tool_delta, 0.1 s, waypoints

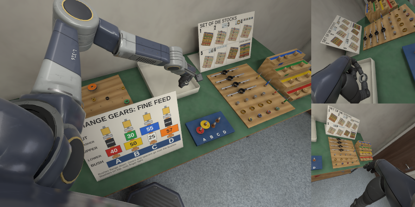R 526 288 133, 0 100 0, 40 0 92, 96, tips 15 -12 123, 21 106 124, 4 106 125, -13 107 122, -28 104 102. L 143 555 494, -3 100 0, -69 -2 -72, 10, tips 17 -29 106, 18 -63 108, 6 -45 63, -10 -42 56, -22 -42 51. Base. Head 24 56. Camera 739, 0 83 56, 100 0 0

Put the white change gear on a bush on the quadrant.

R500500500500500500500 L636487548499494469490t500495497i501507497m500500500r500500500l500500500 B500500500 E497498
